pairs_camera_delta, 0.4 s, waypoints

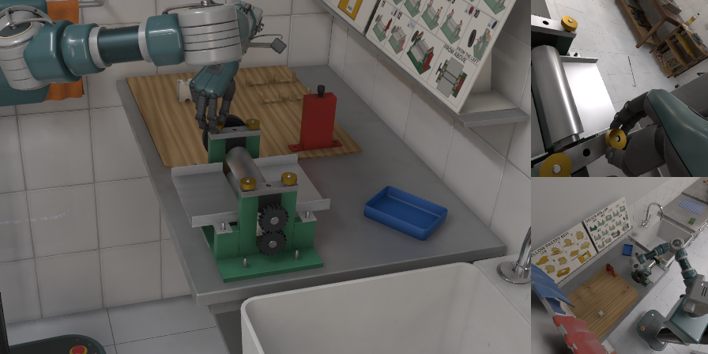R -103 -111 1565, -7 86 51, -52 41 -75, 20, tips 15 28 124, 23 63 125, 5 63 125, -10 43 55, -22 42 51. Base. Camera 1739, 6 -86 -51

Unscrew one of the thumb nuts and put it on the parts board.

position x=+1 y=-3 z=-3 rotation rx=-0.1 ry=-2.0 rz=-1.6 grip=-15 thumb thumb_x=+0 thumb_y=+26 thumb_z=-9 index index_x=-2 index_y=-13 index_z=-4 middle middle_x=+0 middle_y=-13 middle_z=-6 ring ring_x=-1 ring_y=+0 ring_z=+0 little little_x=+0 little_y=+0 little_z=+0 | base forward=+0 left=+0 turn_left=+0.0
